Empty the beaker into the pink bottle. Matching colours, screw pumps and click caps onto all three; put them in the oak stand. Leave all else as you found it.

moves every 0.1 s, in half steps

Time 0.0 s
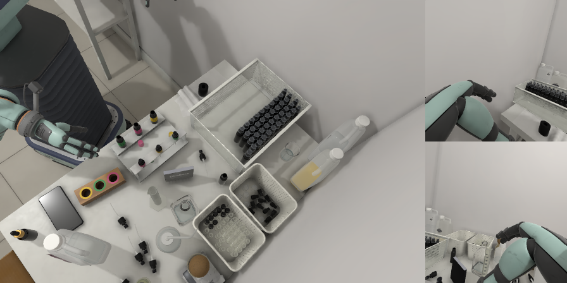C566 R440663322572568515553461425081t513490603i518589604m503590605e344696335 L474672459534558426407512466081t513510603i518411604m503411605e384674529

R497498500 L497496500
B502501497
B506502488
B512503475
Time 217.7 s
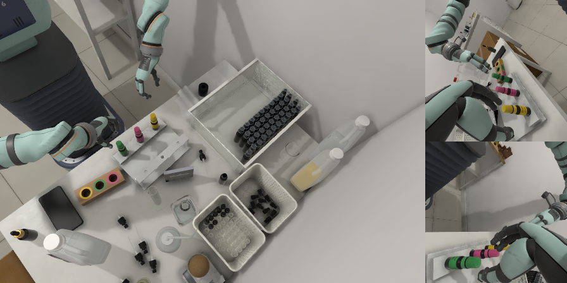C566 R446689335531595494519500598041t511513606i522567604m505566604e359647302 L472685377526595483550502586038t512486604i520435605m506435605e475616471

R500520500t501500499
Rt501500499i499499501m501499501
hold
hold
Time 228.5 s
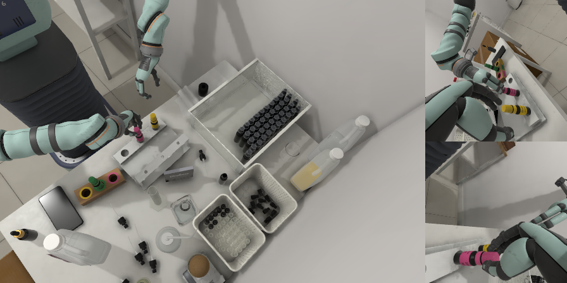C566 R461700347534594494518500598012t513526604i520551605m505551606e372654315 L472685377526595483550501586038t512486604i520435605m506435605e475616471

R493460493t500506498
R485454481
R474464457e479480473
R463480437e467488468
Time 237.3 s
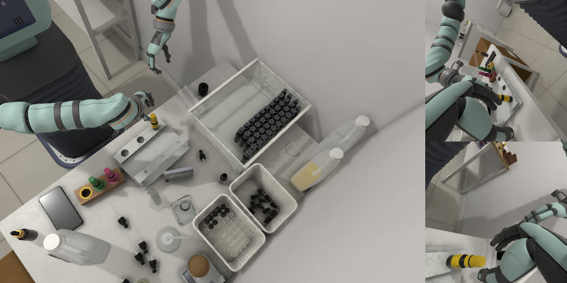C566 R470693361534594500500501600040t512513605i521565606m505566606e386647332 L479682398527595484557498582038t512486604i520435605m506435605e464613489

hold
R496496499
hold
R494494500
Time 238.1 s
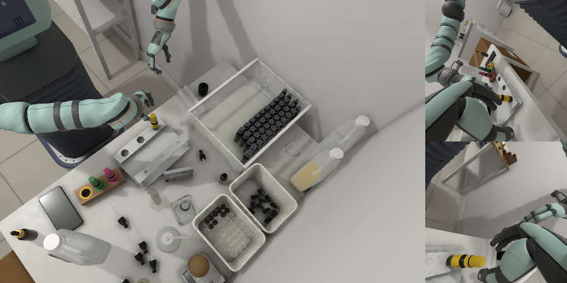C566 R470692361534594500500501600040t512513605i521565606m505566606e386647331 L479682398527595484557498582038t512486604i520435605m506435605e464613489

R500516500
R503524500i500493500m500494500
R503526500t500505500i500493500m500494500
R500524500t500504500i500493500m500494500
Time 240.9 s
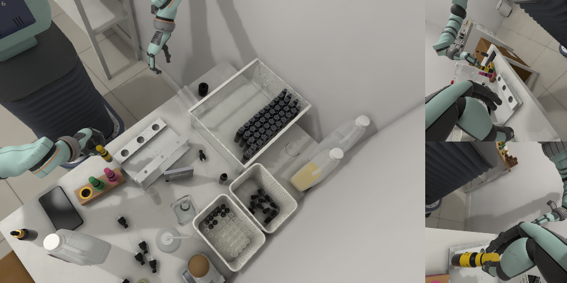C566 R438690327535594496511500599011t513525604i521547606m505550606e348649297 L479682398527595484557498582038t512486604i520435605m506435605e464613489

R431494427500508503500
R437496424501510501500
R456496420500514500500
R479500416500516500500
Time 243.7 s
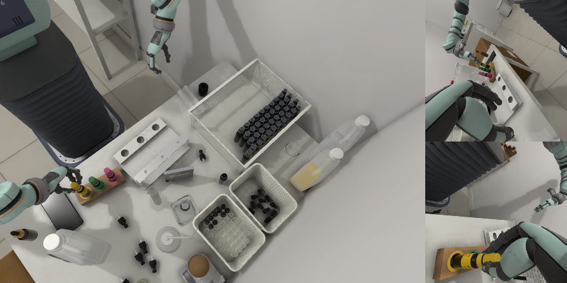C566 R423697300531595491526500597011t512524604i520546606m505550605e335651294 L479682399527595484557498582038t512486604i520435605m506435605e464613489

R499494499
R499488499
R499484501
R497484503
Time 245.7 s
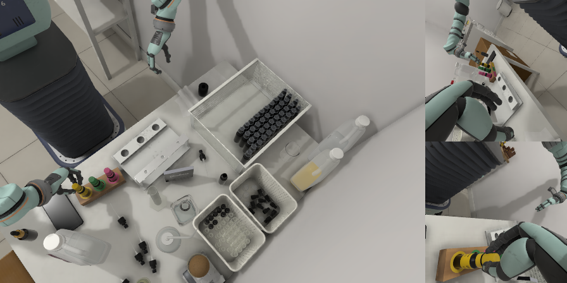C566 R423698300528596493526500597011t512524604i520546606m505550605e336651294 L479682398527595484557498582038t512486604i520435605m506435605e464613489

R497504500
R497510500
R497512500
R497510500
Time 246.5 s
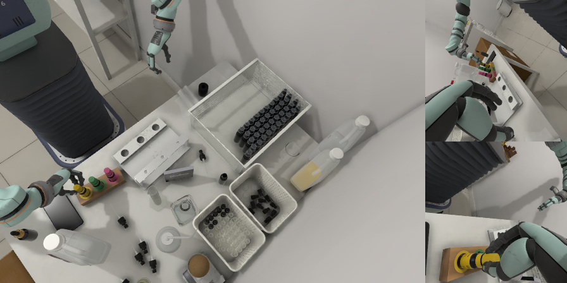C566 R423701300528596493526500597011t512524604i520546606m505550605e336653295 L479682398527595484557498582038t512486604i520435605m506435605e464613489

hold
hold
hold
hold
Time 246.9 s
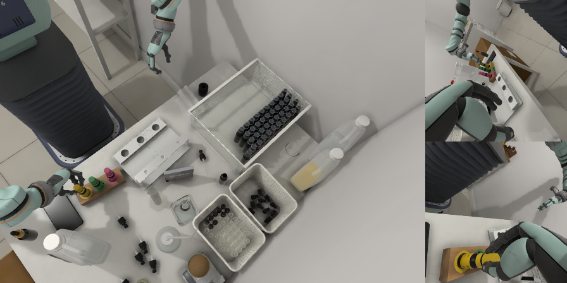C566 R423701300528596493526500597011t512524604i520546606m505550605e336653295 L479682398527595484557498582038t512486604i520435605m506435605e464613489

R497500500
hold
hold
Rt501509498i498495498m500496498
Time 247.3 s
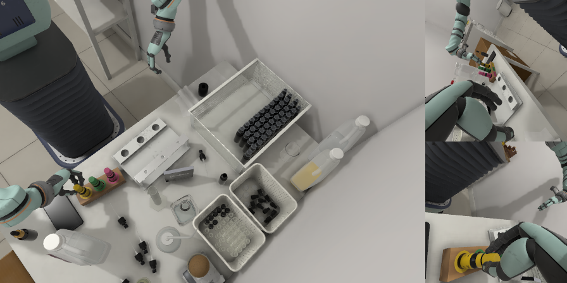C566 R423701300528596493526500597011t512524604i520546606m505550605e336653295 L479682398527595484557498582038t512486604i520435605m506435605e464613489

Rt500503499i499498499m500499499
Rt500499500i500501500m500501500
Rt500499500m500501500
Rt500498500i500502500m500502500
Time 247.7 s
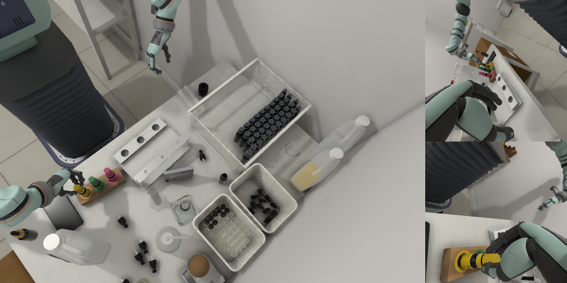C566 R423702300528596493526500597014t512523605i520548606m505551605e336653295 L479682398527595484557498582038t512486604i520435605m506435605e464613489

Rt500498500i500503500m500503500
Rt501495500i500508500m500506500
Rt501494500i500512500m500507500
Rt501497500i500509500
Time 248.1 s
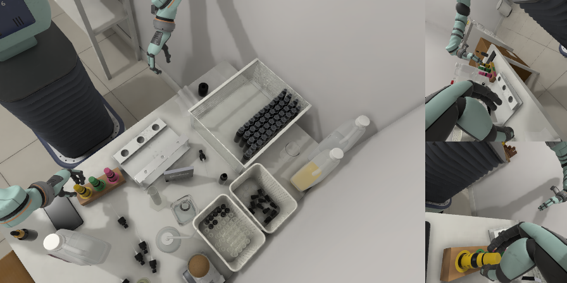C566 R423702300528596493526500597025t512519605i520555606m505557605e336653295 L479682398527595484557498582038t512486604i520435605m506435605e464613489

Rt501500500
Rt500502500m501501500
hold
hold
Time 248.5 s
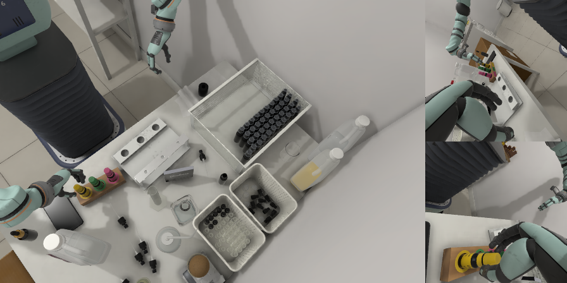C566 R423702300528596493526500597028t513519605i520560606m505559605e336653295 L479682398527595484557498582038t512486604i520435605m506435605e464613489

hold
R496484502t500495500i500504500m500505500
R492470503i500505500
R478460512
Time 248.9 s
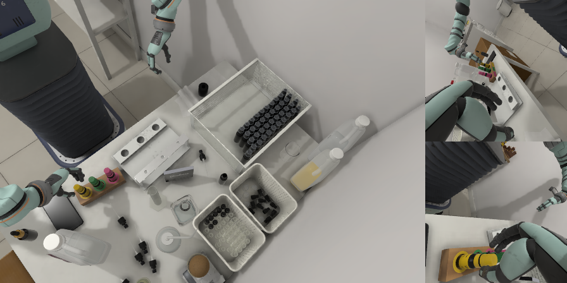C566 R422699300528596493526500597034t513516605i520563606m506563605e335652294 L479682398527595484557498582038t512486604i520435605m506435605e464613489

R463458523
R444468535
R430478547e431478489
R429484549e433480494
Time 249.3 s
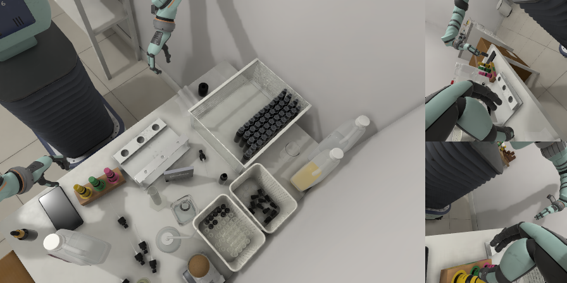C566 R411692307528596492526500597038t513514605i520565606m506564605e323647291 L479682398527595484557498582038t512486604i520435605m506435605e464613489

R437488543
R452490532
R469494523
R485496511
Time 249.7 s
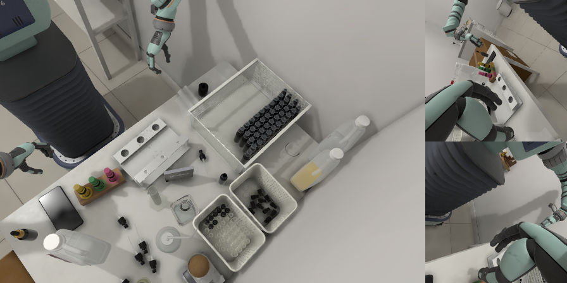C566 R401690314528596492526500597038t513514605i520565606m506564605e313645291 L479682398527595484557498582038t512486604i520435605m506435605e464613489

R494498503
hold
hold
hold
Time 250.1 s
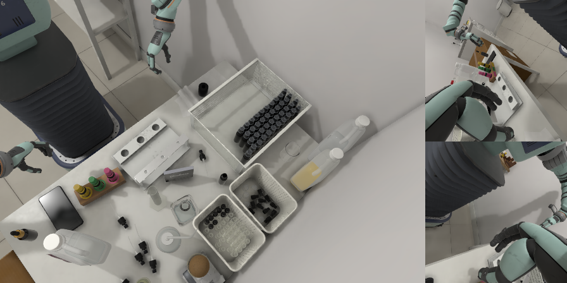C566 R401690315528596493526500597038t513514605i520565606m506564605e312645291 L479682398527595484557498582038t512486604i520435605m506435605e464613489

hold
hold
hold
hold
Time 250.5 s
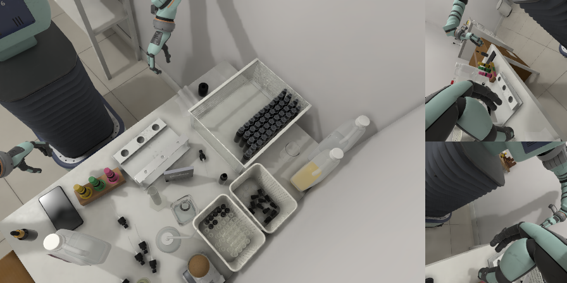C566 R400690315528596493526500597038t513514605i520565606m506564605e313645291 L479682398527595484557498582038t512486604i520435605m506435605e464613489

hold
hold
hold
hold
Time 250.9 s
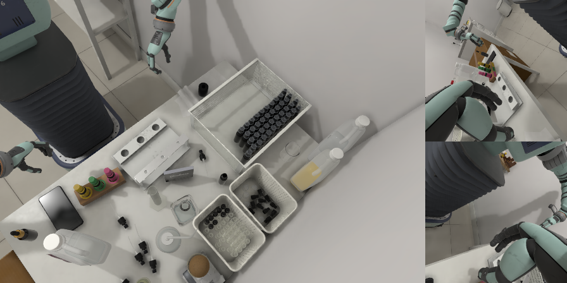C566 R401690315528596493526500597038t513514605i520565606m506564605e313645291 L479682398527595484557498582038t512486604i520435605m506435605e464613489

hold
hold
hold
hold
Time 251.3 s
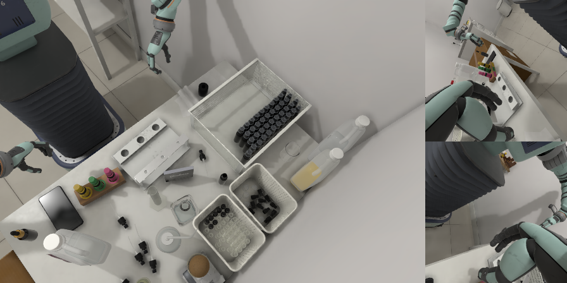C566 R401690315528596493526500597038t513514605i520565606m506564605e313645291 L479682398527595484557498582038t512486604i520435605m506435605e464613489

done
